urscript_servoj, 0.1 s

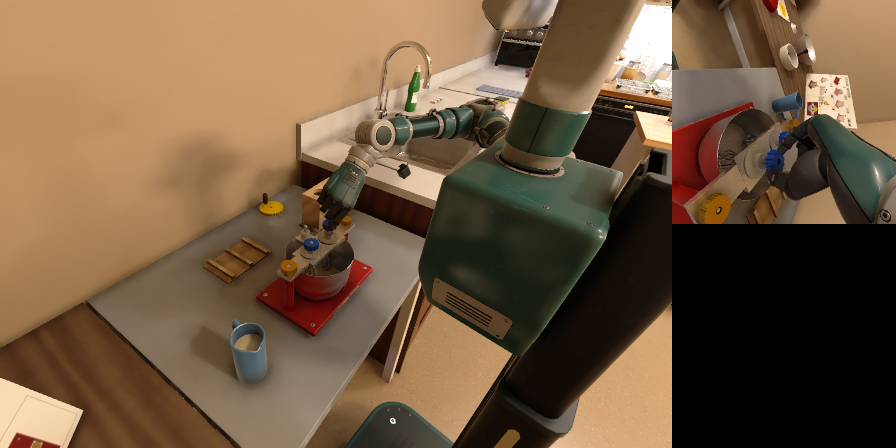R joints 85 59 -90 128 104 -48 -67, 397 -29 186, 38 22 -90, -50 86 0, 13, tips 19 27 124, 20 65 126, 6 45 63, -10 43 56, -22 42 51. Torso joints 677. Base. Camera -10 450 627, 51 -63 -58, -75 -66 7
servoj([1.4786, 1.0227, -1.5626, 2.2338, 1.8194, -0.8396, -1.1713])
rq_move(222)
set_thumb([0.019, 0.027, 0.124])
set_index([0.020, 0.065, 0.126])
set_middle([0.006, 0.045, 0.063])
set_ring([-0.010, 0.043, 0.056])
set_little([-0.022, 0.042, 0.051])
set_torso([0.677])
set_base([0.000, 0.000, 0.0000])

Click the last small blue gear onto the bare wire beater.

servoj([1.4667, 1.0236, -1.5675, 2.2325, 1.8088, -0.8324, -1.1762])
rq_move(255)
set_thumb([0.022, 0.054, 0.114])
set_index([0.020, 0.036, 0.113])
set_ring([-0.011, 0.042, 0.056])
set_little([-0.021, 0.041, 0.051])
set_base([0.000, 0.000, -0.0001])
